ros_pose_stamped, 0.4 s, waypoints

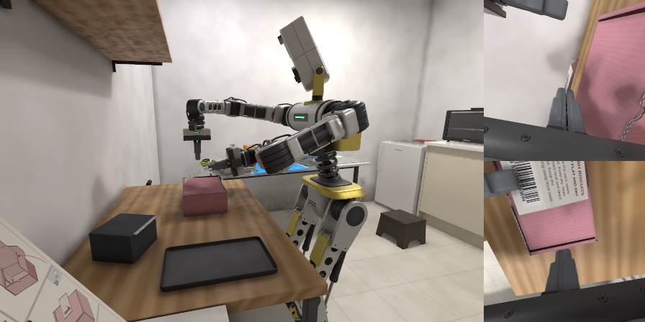R 519 -123 1023, 0 0 -100, 100 0 0, 0. L 474 -16 999, 98 -4 -21, -21 1 -98, 0. Base. Camera 574 879 1202, -24 -95 -20, -97 24 0
right_pose: {position: {x: 0.5189, y: -0.1230, z: 1.0232}, orientation: {x: -0.709, y: -0.706, z: -0.001, w: 0.000}}
right_gripper: {position: 0.0000}
left_pose: {position: {x: 0.4743, y: -0.0161, z: 0.9985}, orientation: {x: -0.540, y: 0.561, z: -0.451, w: 0.436}}
left_gripper: {position: 0.0000}
base: {forward: 0.0000, left: 0.0000, turn_left: 0.000}

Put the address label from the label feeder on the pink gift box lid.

right_pose: {position: {x: 0.5189, y: -0.1231, z: 1.0229}, orientation: {x: -0.709, y: -0.706, z: -0.001, w: 0.001}}
left_pose: {position: {x: 0.4692, y: -0.0483, z: 0.9913}, orientation: {x: -0.547, y: 0.554, z: -0.446, w: 0.442}}
left_gripper: {position: 0.0002}
base: {forward: 0.0002, left: 0.0000, turn_left: 0.000}
